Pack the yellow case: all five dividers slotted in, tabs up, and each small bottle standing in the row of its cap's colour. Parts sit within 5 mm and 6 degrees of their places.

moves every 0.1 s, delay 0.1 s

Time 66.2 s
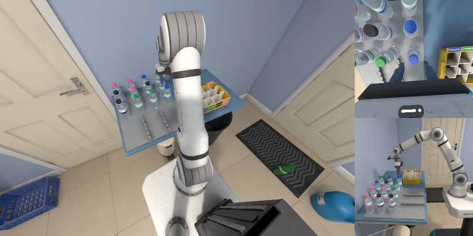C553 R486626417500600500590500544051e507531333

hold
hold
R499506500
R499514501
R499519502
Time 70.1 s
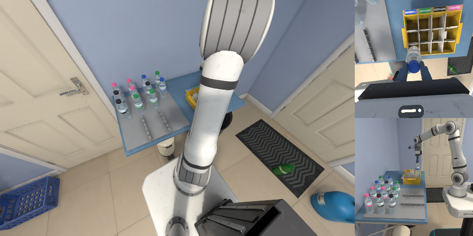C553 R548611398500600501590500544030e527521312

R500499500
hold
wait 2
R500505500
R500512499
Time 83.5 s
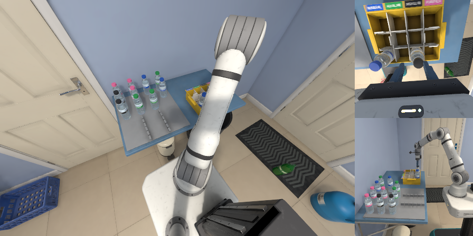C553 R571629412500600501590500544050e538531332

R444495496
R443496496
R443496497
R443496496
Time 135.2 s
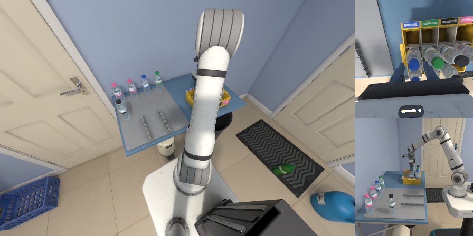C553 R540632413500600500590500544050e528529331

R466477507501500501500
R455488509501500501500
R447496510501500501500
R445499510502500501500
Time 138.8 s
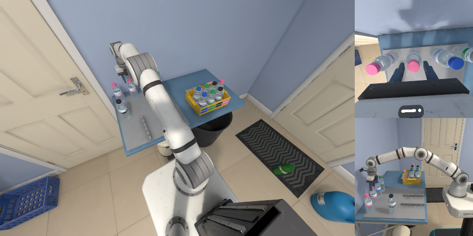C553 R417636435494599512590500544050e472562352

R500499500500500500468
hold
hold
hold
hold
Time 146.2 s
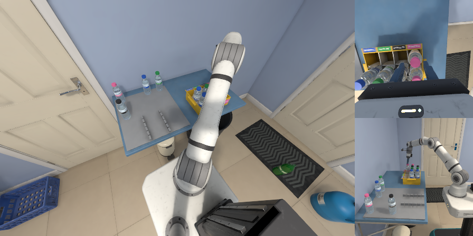C553 R576628449494599513590500544050e547554355

R455489482498500500500
R449495479498500500500
R447498478
R446499477499500500500
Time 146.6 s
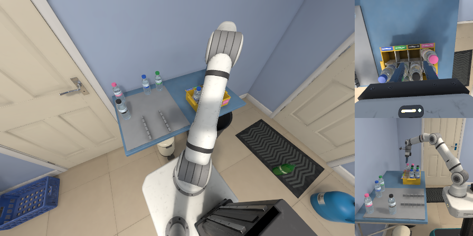C553 R559622442495599511590500544050e538543348

R446500477499500500500
R447500478498500500500
R447500478
R446499478498500500500
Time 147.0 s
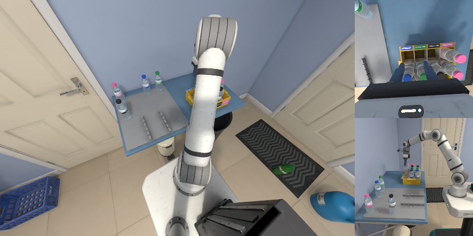C553 R537622433496599509590500544050e528534339

R446499478
R446499478
R447500478498500500500
R447499477
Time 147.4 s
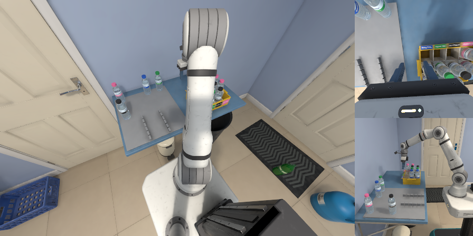C553 R514621423496600508590500544050e519529331

R446500478498499499500
R446499478
R447500478499500500500
R447499478499500500500
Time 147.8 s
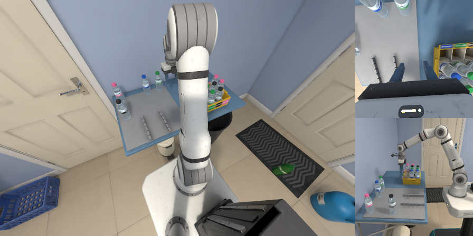C553 R492621414498600506590499544050e510526326

R447499477498500500500
R446500477
R446500478498500500500
R446500478
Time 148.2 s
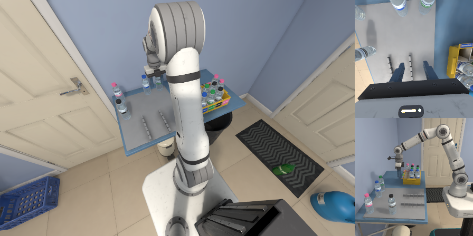C553 R470621405499600504590499544050e503526322

R446500478
R447500478498500500500
R447499478
R446500478
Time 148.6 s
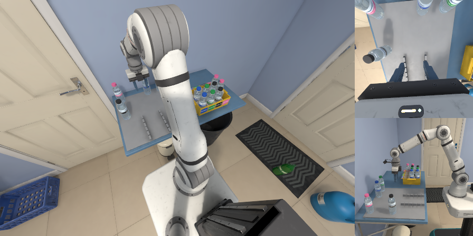C553 R447621396500600503590499544050e494527321

R446499478499500500500
R447499478498500500500
R450501480
R461505484
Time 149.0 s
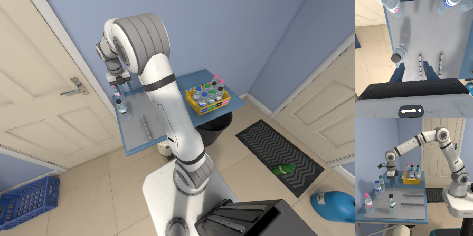C553 R425621387501600501590499544050e484530321

R475509489
R488512495
R496511499
R500507500
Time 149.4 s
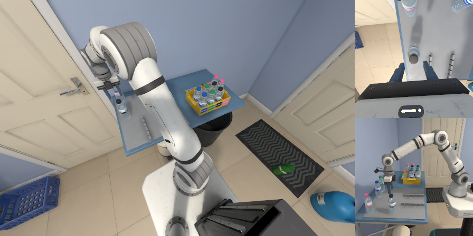C553 R413624382500600500590499544050e477534321

hold
R500500500
hold
hold
R501510500
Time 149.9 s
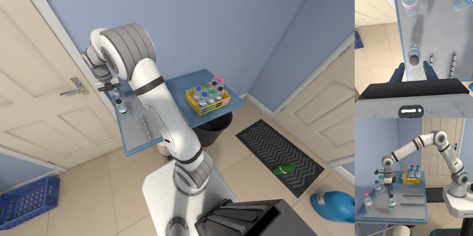C553 R413626382500600500590500544050e477534322

R501520500
R501525500
R500521501
R501512500
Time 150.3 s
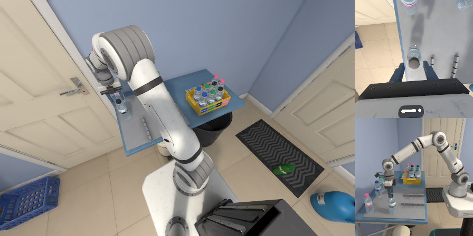C553 R413634382500600500590500544050e475536324

hold
hold
R500499500500500500468
hold
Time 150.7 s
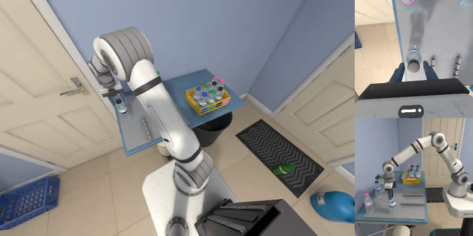C553 R413636382500600500590500544050e475536324

hold
hold
hold
hold
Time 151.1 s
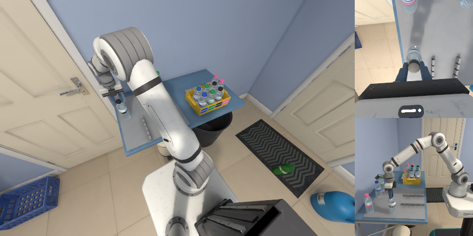C553 R413636382500600500590500544031e475537324

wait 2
R500487500
R501474500
R507466503
R515469508
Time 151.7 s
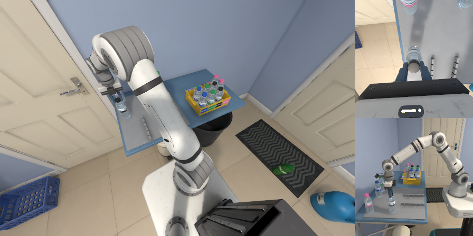C553 R414631382500600500590500544030e476535323

R527478517
R539487524
R547491528
R549492529
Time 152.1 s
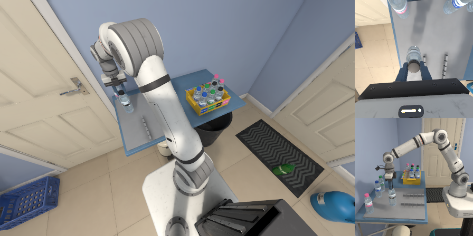C553 R424622388500600500590500544030e483532323

R549493529
R550493529
R550493529
R550492529
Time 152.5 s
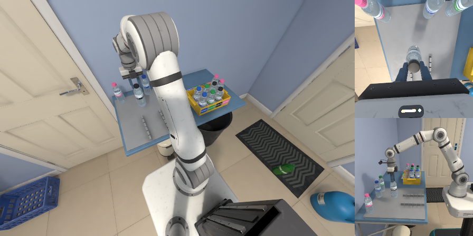C553 R444619400500600500590500544030e492530326

R550492528
R551492527
R552493526
R552493524
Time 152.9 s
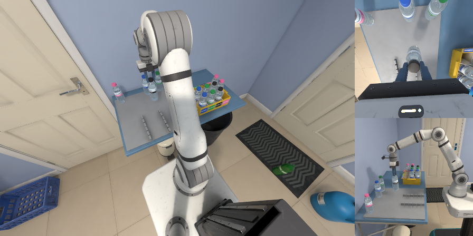C553 R465616412500600500590501544030e500530330

R552493523
R553492522
R554492520
R554492519501500500500
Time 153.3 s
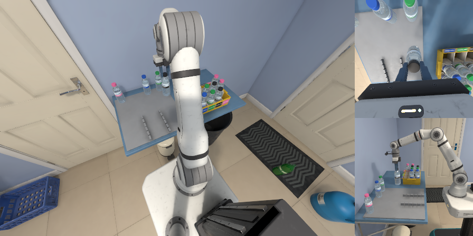C553 R490614423500600499590501544030e510532335

R555493517
R555493516
R555492516
R556492514
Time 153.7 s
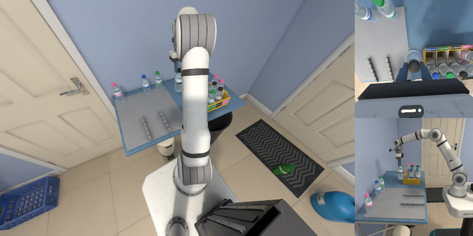C553 R510611429499600500590501544030e516533338

R556493513
R556493513
R556493513501500499500
R556492513
